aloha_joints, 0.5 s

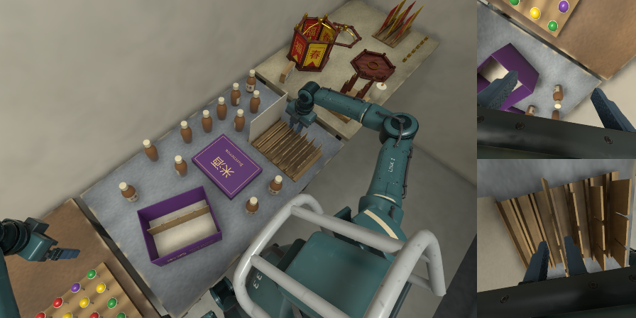R joints 107 60 -122 79 102 -74 -86, 502 -429 136, 0 0 -100, -98 -20 0, 24. L joints 91 67 -64 83 92 -111 -41, 465 435 319, 6 -11 -99, 85 53 -1, 110. Torso joints 368. Base. Camera 130 135 1008, 38 -29 -88, -54 -84 4
[1.580, 1.173, -1.116, 1.444, 1.610, -1.940, -0.716, 1.00, 1.859, 1.041, -2.135, 1.382, 1.780, -1.291, -1.507, 0.22, 0.368, 0.000, 0.000, 0.000]

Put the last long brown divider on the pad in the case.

[1.580, 1.173, -1.116, 1.444, 1.610, -1.940, -0.716, 1.00, 1.750, 1.019, -2.133, 1.384, 1.751, -1.186, -1.474, 0.22, 0.368, 0.000, 0.000, 0.000]
